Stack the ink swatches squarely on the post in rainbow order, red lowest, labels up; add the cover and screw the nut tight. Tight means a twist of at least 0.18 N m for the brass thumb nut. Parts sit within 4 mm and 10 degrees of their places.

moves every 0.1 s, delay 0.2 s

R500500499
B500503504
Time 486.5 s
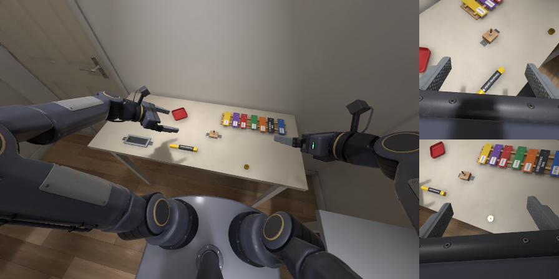C555 R566593318471568567596518523110e556540207 L460615353566567534547499412110e426534267

L500499499 B500509515
R499499500 L499499499 B500519529
B500528543
B500536555
B500541564
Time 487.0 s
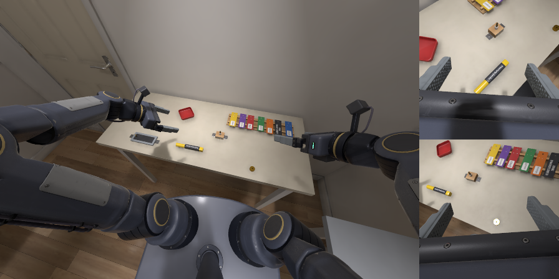C555 R566593318471568567596518523110e555540206 L459615353566567534547499412110e427534268

B500546571
B499548575
B499548574
B499546571
B499542564
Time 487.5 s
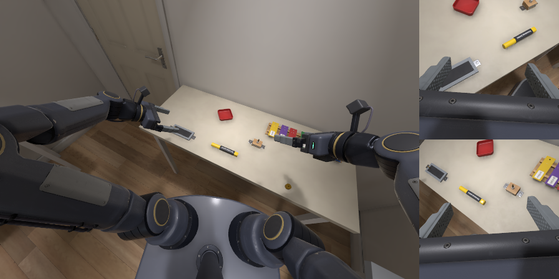C555 R566593318471568567596518523110e556539207 L460615353566567534547499412110e426534266

B499535555
B500527542
B501517528
B500508513
hold
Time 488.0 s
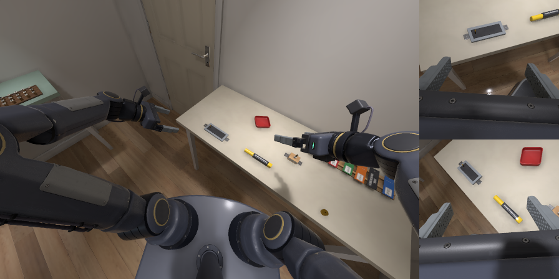C555 R567593318471568567596517523110e557539206 L460615353566567534547499412110e428534267

hold
hold
hold
hold
R502499501500500501500 L501499499
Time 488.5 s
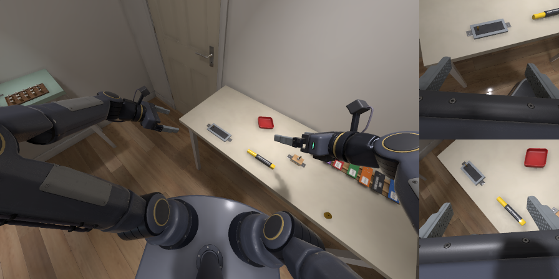C555 R566593318471568567596518523110e555540207 L460615353566567534547499412110e426534267

R506498504501501503500
R511498508501503505500
R516498513501504506500
R522499517502506508500
R528501519502507509500
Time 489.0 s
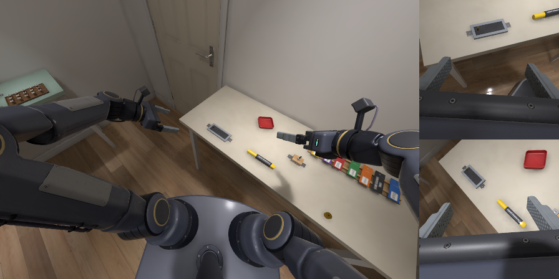C555 R570592322469566569595523520110e559538211 L460615353566567534547499412110e426534267

R535504522501509510500e526492525
R541509524500511510500e530493530
R546515525500512510500e529494535
R552522525499514509500e529496540
R557530524497515508500e529499544
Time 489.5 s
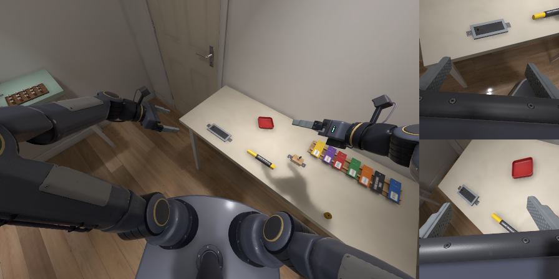C555 R589596334470559575591540505110e572534226 L460615353566567534547499412110e426534267

R560536520496516505500e527501546
R563543516494517503500e526504549
R564548511493518501500e524507551
R563551506491517498500e521511552
R560549500490516496500e516514551
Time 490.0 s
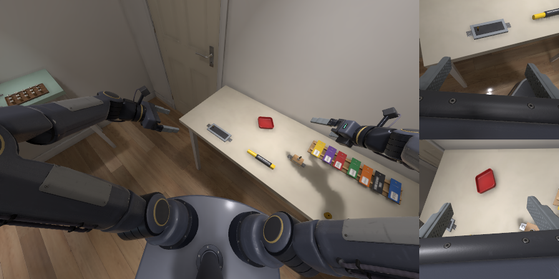C555 R621617345487564575584547474110e586535252 L460615353566567534547499412110e426534266

R558548496490515494500e513516550
R555545492489513492500e510519549
R550538489489511490500e507519545
R545532488490509489500e504520541
R541526488490508489500e502520537 L499500499
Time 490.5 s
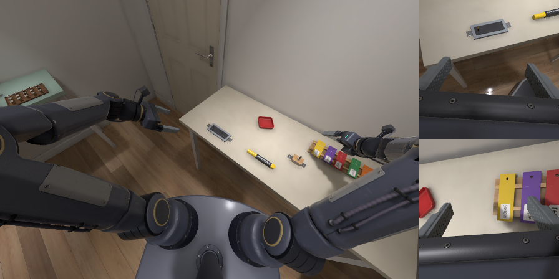C555 R649640344510577564579532448110e592542274 L460615353566567534547499412110e426534266

R536521490491506490500e500520533
R529515492492504491500e499518528
R523511492493503492500e498516523
R518506494495502493500e497512518
R513504496496502494500e498509513
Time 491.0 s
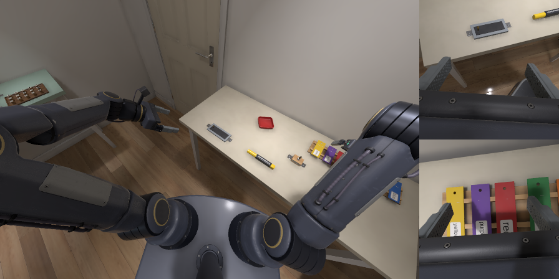C555 R668652339531582548577509436110e593553293 L460615353566567534547499412110e426534266

R507502498e498506508
R503500498
hold
R500499499
hold
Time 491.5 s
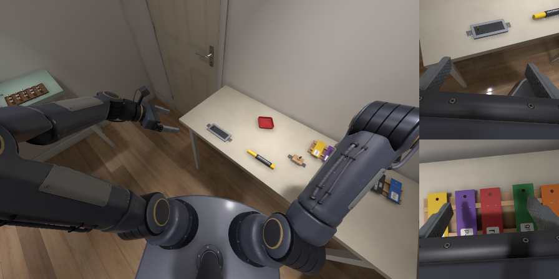C555 R674654338537582543576500435110e592557298 L460615353566567534547499412110e426534266

hold
hold
R499499499
R498498498
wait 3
R499501499500500500460
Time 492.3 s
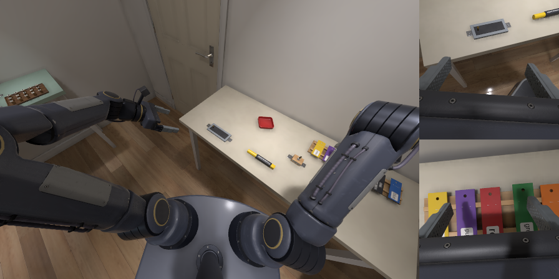C555 R673653338537582543576500435110e592556298 L460615353566567534547499412110e426534266

R499504498500500499460
R497509496500500500460
R496512494
R497515495500500500460
R498516496500500500460
R498514497500500500460
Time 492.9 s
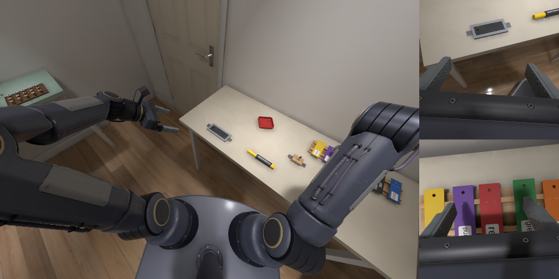C555 R672657337537582543576500435092e593557298 L460615353566567534547499412110e426534266

R498510498500500500460
R499507499500500500460
R499505499
R500503499
R500502499
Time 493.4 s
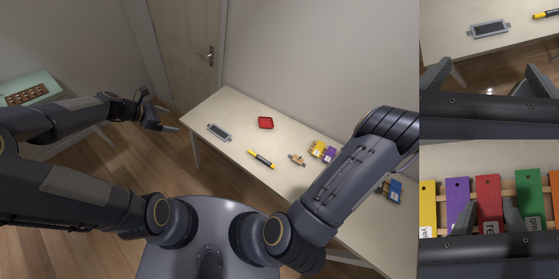C555 R672664336537582543576500434026e597560298 L460615353566567534547499412110e426534266

R500501499
R501501498
hold
R502501497
hold
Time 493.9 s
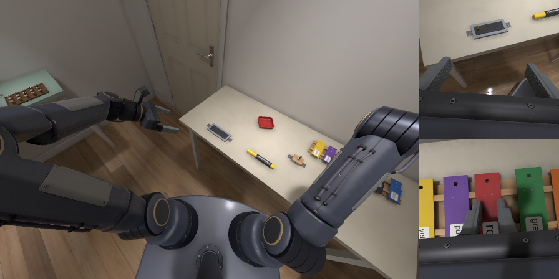C555 R672665336537582543576500435021e598560298 L460615353566567534547499412110e426534266

R501500498
R500499499
R500496499
R500491500
R500487500500500500524
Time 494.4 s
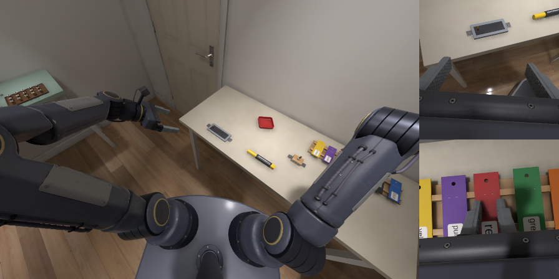C555 R673665335537582543576500434022e598560298 L460615353566567534547499412110e426534266

R502487502
R504489503
R503494503
R503497502
hold
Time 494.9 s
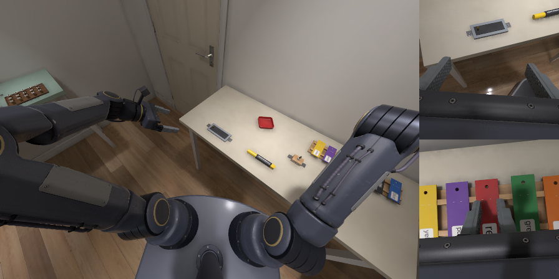C555 R674660336537582543575500434022e596559298 L460615353566567534547499412110e426534266

hold
hold
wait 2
R499503500
R499506501
R500511500
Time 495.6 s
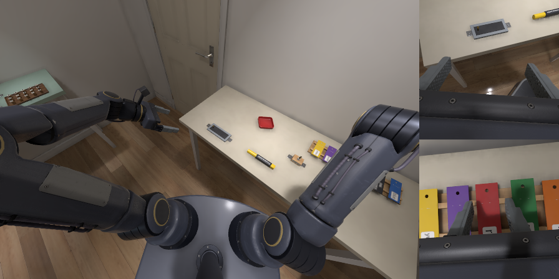C555 R674660337537582543576500434046e595559298 L460615353566567534547499412110e426534266

R500512500
R499511500
R499508499
hold
hold
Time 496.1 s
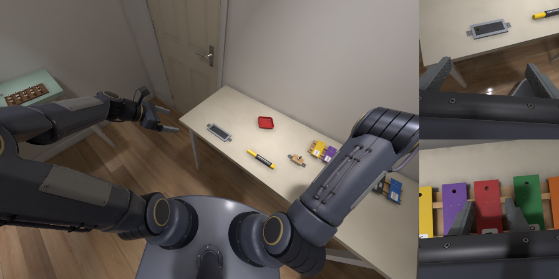C555 R674666337537582543576500434046e598562299 L460615353566567534547499412110e426534266

hold
R500499499500500500490
hold
hold
hold
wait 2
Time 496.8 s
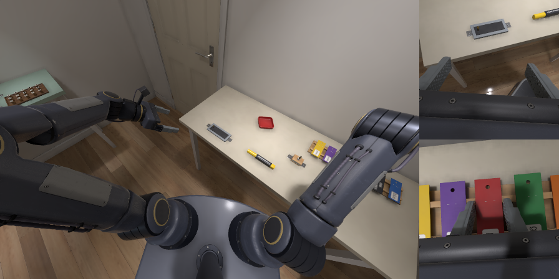C555 R674666337537582543576500434039e599563299 L460615353566567534547499412110e426534266

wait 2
R499494500
R497488500
R492479502501499500500
R484472505500497500500
R470470509500494500500e475477494
R456474515500490500500
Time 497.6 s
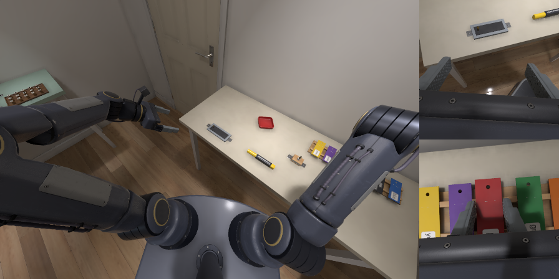C555 R671659338536582544577500436039e594557297 L460615353566567534547499412110e425534266

R445483520500486500500
R439491522499482500500
R434496523499479500500
R435499522500479501500
R436500522500479501500
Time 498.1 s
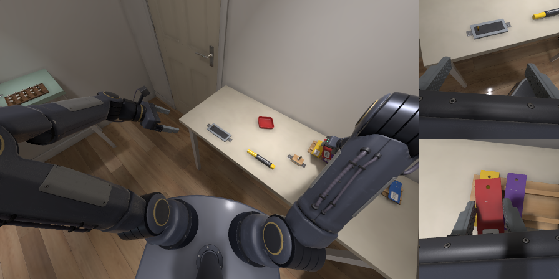C555 R642651349524582551591499459039e582545290 L460615353566567534547499412110e426534266

R435500522499479501500
R434499522499479500500e484495501
R435499522500479500500e484496504
R434500522500479501500
R434500521499479501500
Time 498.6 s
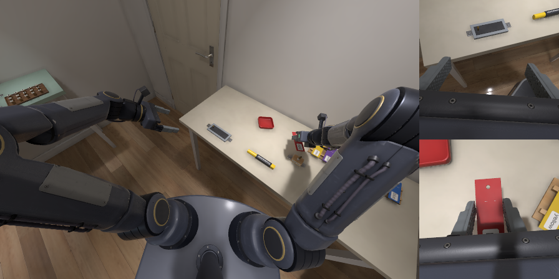C555 R608651360503583556600499496039e575542288 L460615353566567534547499412110e426534266

R435500521499479500500
R436499521500479500500
R436499520500480500500
R435499520500480500500
R435499520500479500500
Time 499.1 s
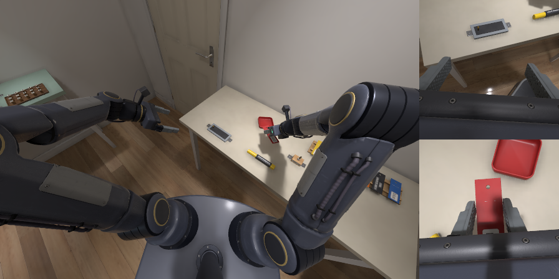C555 R577651370484584552595500531039e568542292 L460615353566567534547499412110e426534266

R437499519500479500500
R437499519500480500500
R437500519499481500500
R440503518500484501500e471517518
R445507517500487501500e472518517
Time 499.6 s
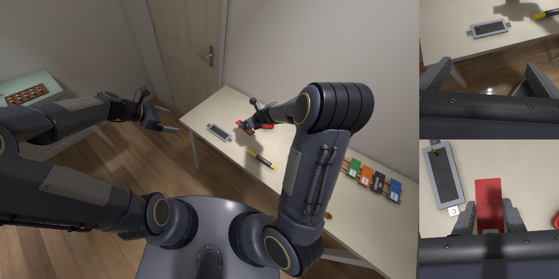C555 R539651381465585540575500566039e552548301 L460615353566567534547499412110e426534266

R456511514500492500500
R469514510500496500500
R483514505
R494511502
R500506500
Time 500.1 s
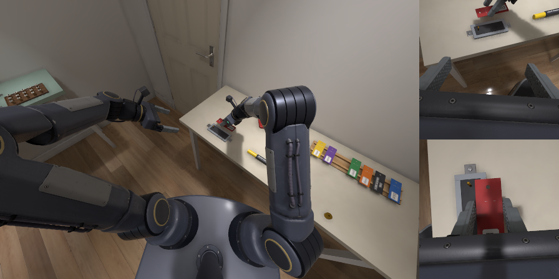C555 R518657387459585534565500576039e542555307 L460615353566567534547499412110e426534266

hold
hold
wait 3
R502499498
hold
R501499499
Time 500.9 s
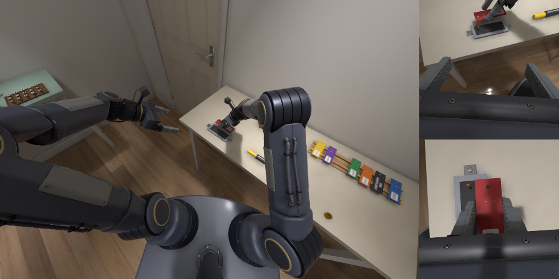C555 R518659388459585535565500576039e541557309 L460615353566567534547499412110e426534266

hold
hold
R497499497
R493500494
R486500490
R483501488500499500500
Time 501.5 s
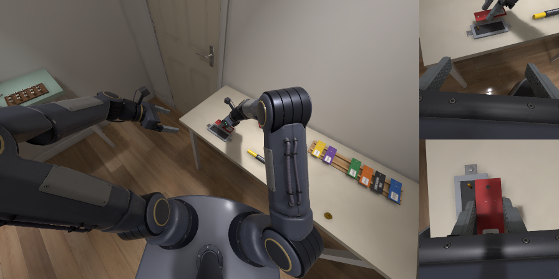C555 R516659387459585535565500576039e541556309 L460615353566567534547499412110e426534266

R487503490
R493505494
hold
R500501498
hold
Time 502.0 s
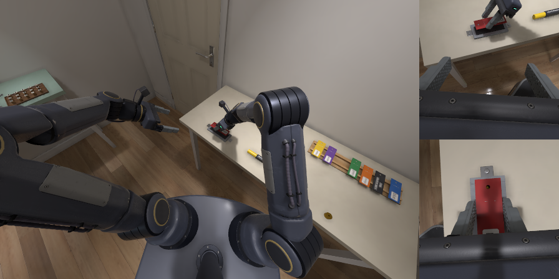C555 R511661383459585534565500576039e539556308 L460615353566567534547499412110e426534266

hold
R500501499
R500502500
R500504500
R500505499
R500506499
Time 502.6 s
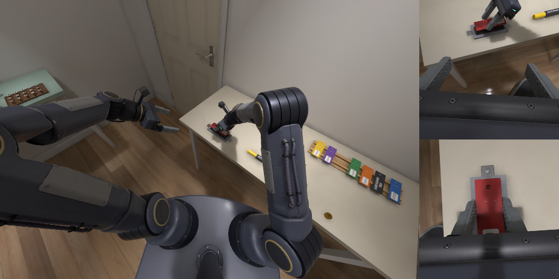C555 R510662383459585534565500576039e539556308 L460615353566567534547499412110e426534266

R501505499
R501503499
hold
hold
hold
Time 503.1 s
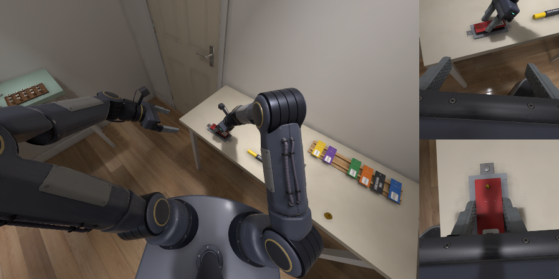C555 R510665383459585534565500576039e539558310 L460615353566567534547499412110e426534266

R501502499501500500500
R501505499501500501500
R501506499501500501500
R501504499501500501510
R500502499501500501507
hold
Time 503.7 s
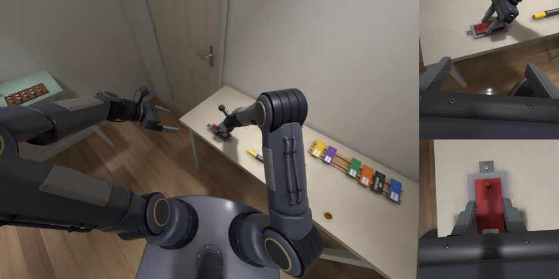C555 R510667383458584535565500576039e541559311 L460615353566567534547499412110e426534266

hold
hold
hold
hold
R501499499
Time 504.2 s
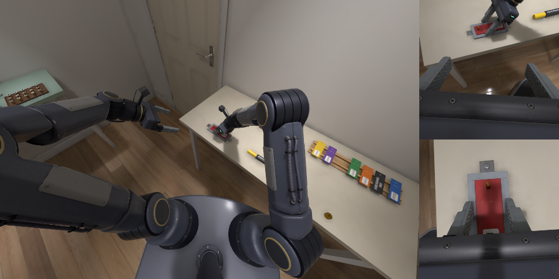C555 R510667383458583536565500576046e542559311 L460615353566567534547499412110e426534266

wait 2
R501494499
R502488498
R507478496
R514472493500501500500
R528469488500504500500
R542472482500507500500
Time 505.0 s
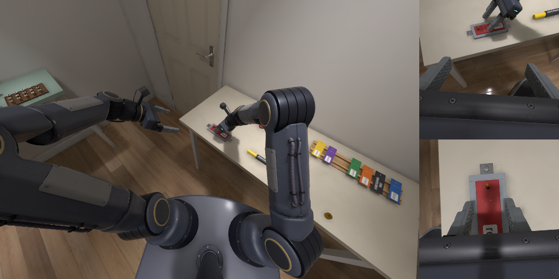C555 R513659382458583536565500576046e543554307 L460615353566567534547499412110e426534266

R555481478500511500500
R560491476500513500476
R562496476500515501500
R564499475501516501500e531489480
R562500475501516500500e528491481
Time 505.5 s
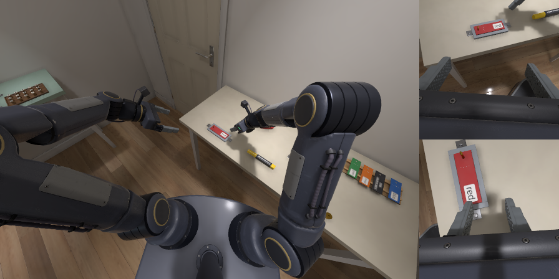C555 R538651373465583543577500563046e554544297 L460615353566567534547499412110e426534266

R563500475500517500500
R563499475500517500500
R564500474500517500500
R564500473500516500500
R562500474500516500500
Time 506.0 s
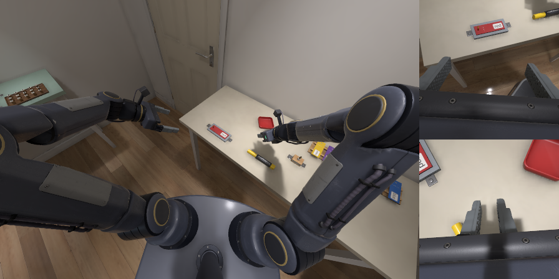C555 R575651359480582554594500534022e573539284 L460615353566567534547499412110e426534266

R563499475501517499500
R562499475501517499500
R564500473500517500500
R563500474500516500500
R563499474501516500500
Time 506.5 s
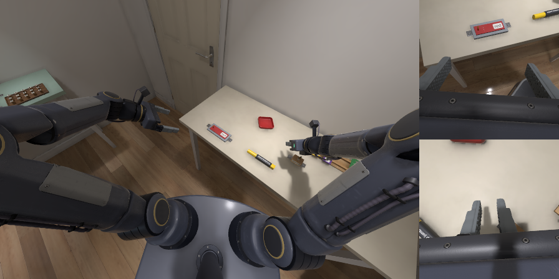C555 R609651346498582558600500504022e583539277 L460615353566567534547499412110e426534266

R564499473501517500500e511506503
R562499474500517499500
R563499473500517499500
R564499472501517499500
R562500473501516500500
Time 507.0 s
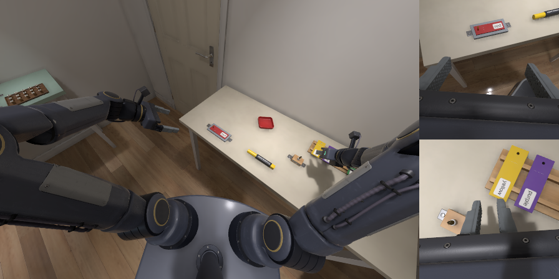C555 R639651335514581557597500476022e588541277 L460615353566567534547499412110e426534266

R563499472500517500500
R561499473500517499500
R563499472501516499500
R561501473501514499500e524526514
R558504474500512499500
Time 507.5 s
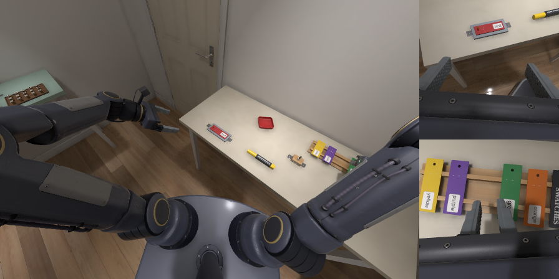C555 R673651321530581550585500448022e597549283 L460615353566567534547499412110e426534266

R553508476500509499500
R543513481
R530517486501502499500
R515515493
R506511497500501500500
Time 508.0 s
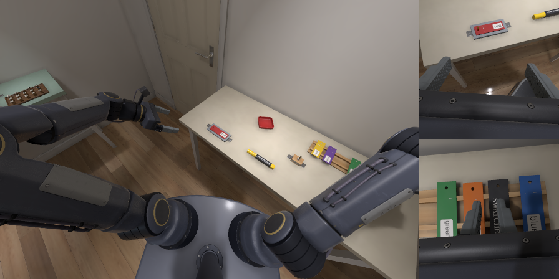C555 R702657309538580546576500435022e613567287 L460615353566567534547499412110e425534266

R501506499
hold
hold
hold
hold
hold
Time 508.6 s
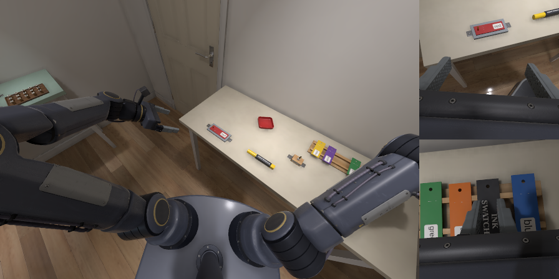C555 R704660308539580545576500434022e616570287 L460615353566567534547499412110e425534266

R498498500
R497498500
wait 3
R500503499
R500507499
R499510499
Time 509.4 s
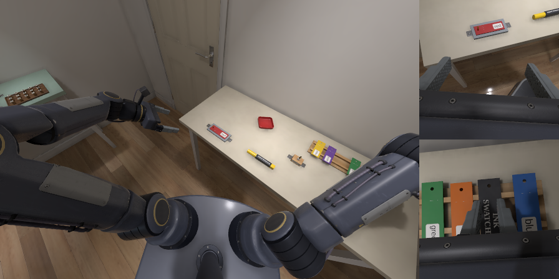C555 R703660309539580545576500434022e615570287 L460615353566567534547499412110e425534266

R499509499
R499507499
R500505499
R500502498
R501500497
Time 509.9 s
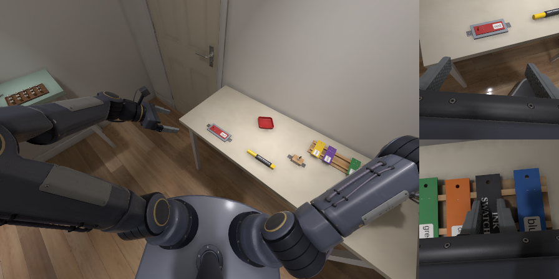C555 R703665308539580545576500435022e617572287 L460615353566567534547499412110e425534266

R502500497
R502500497
R501500497
hold
R499496499
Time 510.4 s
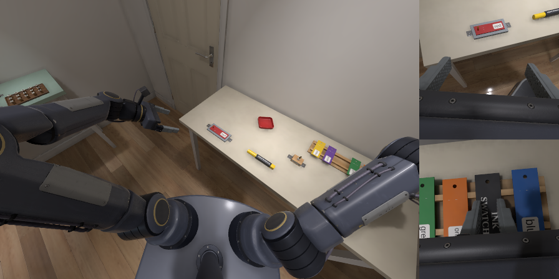C555 R704665308539580545576500435022e618573287 L460615353566567534547499412110e425534266

R497491501
R493486508
R487484514500500500521
R482488519499500500500e484488511
R481494521e484491513
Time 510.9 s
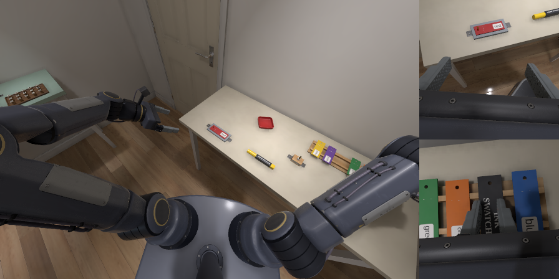C555 R703662310539580545576500435022e614569288 L460615353566567534547499412110e425534266

R485498517
R490499510
R495500503
R498499501
hold
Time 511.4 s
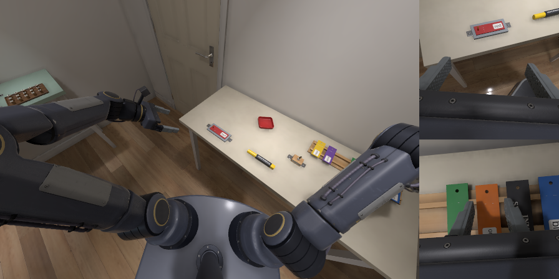C555 R695660318539581544575500434043e609566292 L460615353566567534547499412110e426534266

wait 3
R499503499
R500506499
R500511499
R500513500
R499511499
